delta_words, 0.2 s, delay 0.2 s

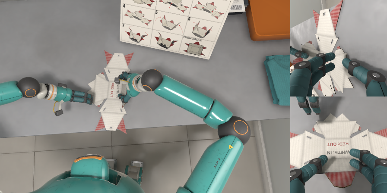R -97 890 227, -51 85 10, 8 -7 99, 43, tips 0 -31 145, 12 30 146, -12 30 146. L -241 906 179, 67 74 -4, -74 67 5, 14, tips 0 16 145, 12 -15 147, -12 -15 146. Base. Camera 1772, 0 98 21, 100 0 0

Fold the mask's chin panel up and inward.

R left 22 down 41 away 4 tipaway 0 close 1t500500500i500500500m500500500 L down 1t500500500i500500500m500500500 B500500500
